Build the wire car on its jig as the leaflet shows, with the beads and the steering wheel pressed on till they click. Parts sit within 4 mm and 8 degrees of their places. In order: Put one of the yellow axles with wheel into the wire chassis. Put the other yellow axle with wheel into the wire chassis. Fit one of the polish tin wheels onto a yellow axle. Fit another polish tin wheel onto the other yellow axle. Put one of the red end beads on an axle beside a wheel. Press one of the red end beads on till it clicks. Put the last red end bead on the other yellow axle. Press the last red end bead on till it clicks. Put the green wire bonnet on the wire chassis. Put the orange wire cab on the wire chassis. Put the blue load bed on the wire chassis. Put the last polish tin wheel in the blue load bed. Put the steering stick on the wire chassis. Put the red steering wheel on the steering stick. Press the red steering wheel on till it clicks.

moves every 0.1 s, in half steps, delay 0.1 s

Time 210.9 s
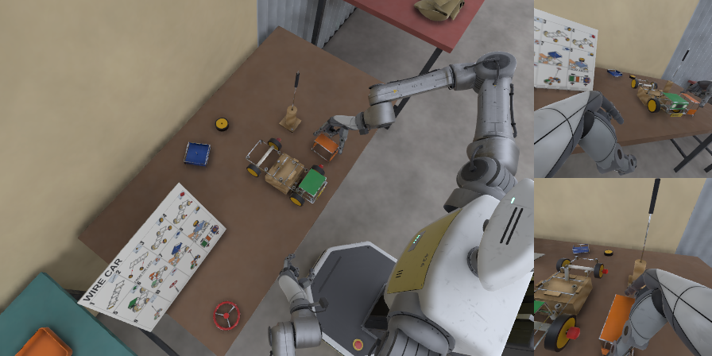C568 R565778401467587464429502570070t509491633i516609635m507547580r489544571e677696415 L534778287545564562581500441039t512487634i516411635m507453580r489457572e529734155

R502498499t501505500
Rt501505500
Rt500502500i500507498
Rt500506501i500503499m500500499r500500499
Rt500510502i500496501m500500496r500500497
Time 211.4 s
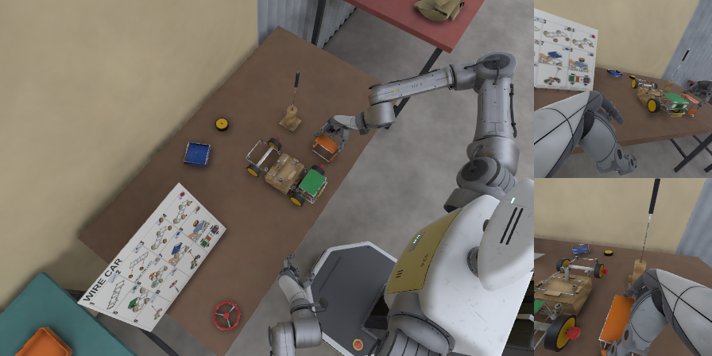C568 R565777401467587464429502570061t510498633i516604637m507547580r489544571e677696415 L534778287545564562581500441039t512487634i516411635m507453580r489457572e529734155

Rt500510501i500496501
Rt500509501i500496501m500500497r500500497
Rt500508501m500500497r500500497
Rt499507500i500494501m500500497r500500497
Rt499507500m500500497r500500497
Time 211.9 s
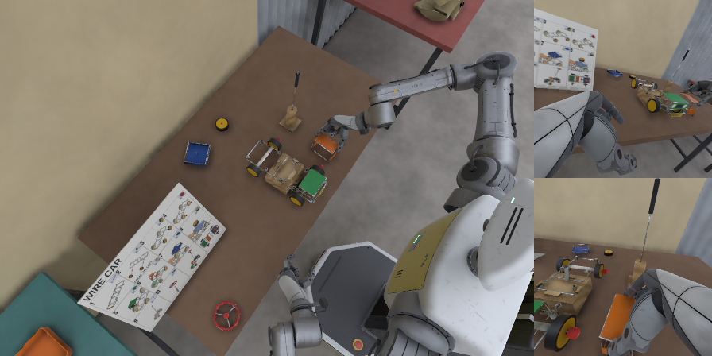C568 R565777401467587464429502570058t510501634i516604637m507547574r489544566e677696415 L534778287545564562581500441039t512487634i516411635m507453580r489457572e529734155

Rt499507500m500500497r500501497
R502494499t499508500i500493501m500500497r500501497
R502486499t499508500i500492501m500500497r500501497
R503480498t499508500m500501497r500501498
R503478498t499509500
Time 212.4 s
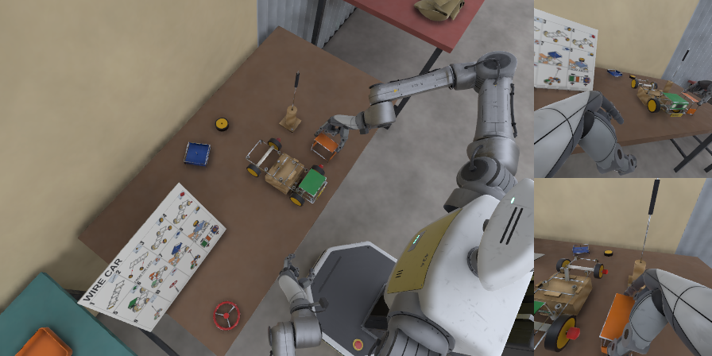C568 R565776402467587464429502570057t511501634i516603636m507547569r489545562e677695415 L534778287545564562581500441039t512487634i516411635m507453580r489457572e529734155

R502478499t499509501m500501499r500502499
R502478499498498501500t499509501
R502482499t499508501
Rt499508500
Rt499509500
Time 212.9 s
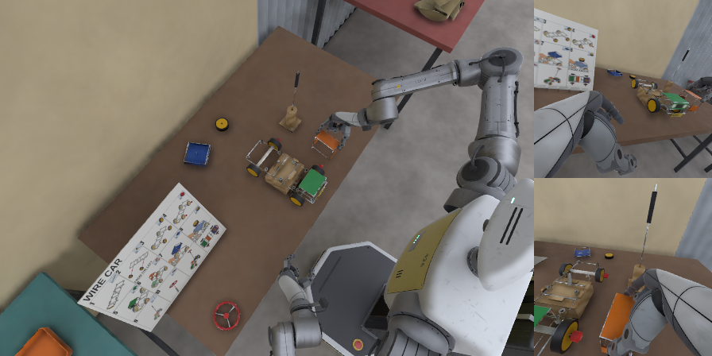C568 R565771402467587463428502570058t511501634i516603636m507548568r489547560e678691414 L534778287545564562581500441039t512487634i516411635m507453580r489457572e529734155

Rt499509500
Rt499508500
R497486492500506500500t499508501
R489464486500516500500t499508501e494496502
R481442477502526499500t499508501
